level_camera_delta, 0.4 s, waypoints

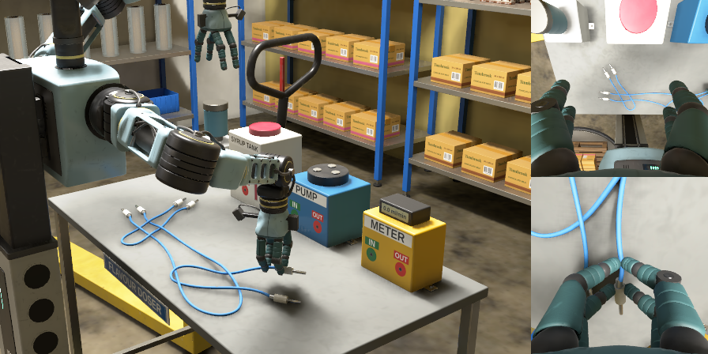R 14 713 1386, 0 100 0, 31 0 95, 0, tips 18 -6 131, 19 9 131, -19 12 130, -19 -12 130. L -132 359 1868, 0 100 0, 58 0 -81, 112, tips 19 66 131, 19 -66 131, -19 -66 131, -19 66 131. Base. Camera 1568, 0 34 94, 100 1 0

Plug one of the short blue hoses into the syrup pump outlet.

R492462591500432498500t500539465i500450443m500452450r500547451 L501501500500500500500
